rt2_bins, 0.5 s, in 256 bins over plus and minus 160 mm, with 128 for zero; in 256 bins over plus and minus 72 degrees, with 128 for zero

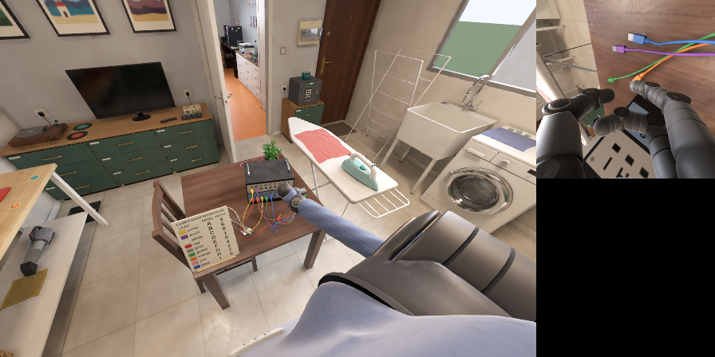R 669 -608 844, 22 -56 -80, 16 83 -54, 2, tips 0 -29 169, 15 17 178, -15 -25 119. Base. Camera 124 -53 1737, 61 -39 -69, -54 -84 0

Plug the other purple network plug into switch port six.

0 120 112 125 118 174 156 252 128 128 128 128 128 128 128 128 128 128 128 128
